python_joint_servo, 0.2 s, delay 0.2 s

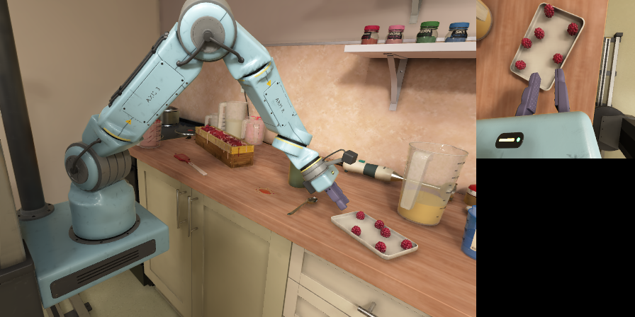R joints 68 39 36 113 -121 51 -71, 449 -442 981, 19 -70 -69, -96 -27 0, 25. Torso joints 532. Base. Camera -147 -660 1269, 69 66 -31, 70 -71 5
arm.servo_j([1.178, 0.673, 0.632, 1.970, -2.109, 0.884, -1.244])
arm.gripper.move(0.025)
torso.move(0.532)
base.move(0.000, 0.000, 0.000)

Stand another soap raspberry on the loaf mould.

arm.servo_j([1.189, 0.727, 0.593, 1.904, -2.113, 0.895, -1.244])
